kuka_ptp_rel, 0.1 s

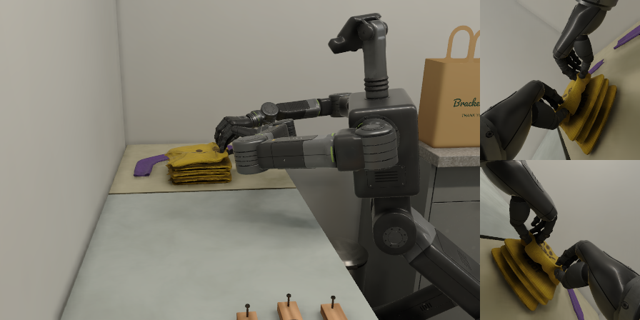R joints 66 75 -65 107 130 -15 -62, 559 -256 102, 54 36 -76, 47 62 63, 0, tips 16 45 122, 21 59 126, 3 56 125, -13 50 121, -27 53 109. L joints 88 -8 -93 95 4 -100 75, 518 -163 100, 64 15 -76, -76 30 -58, 1, tips 20 -44 121, 22 -62 126, 4 -58 125, -12 -52 122, -28 -55 110. Torso joints 190. Base. Camera 136 1366 587, 20 -93 -31, -98 -22 1

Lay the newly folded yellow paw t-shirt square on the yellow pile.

R: PTP_REL {A1 -0.22, A2 -0.01, A3 0.12, A4 -0.01, A5 0.20, A6 0.03, A7 -0.29}
L: GRIP(0.0)
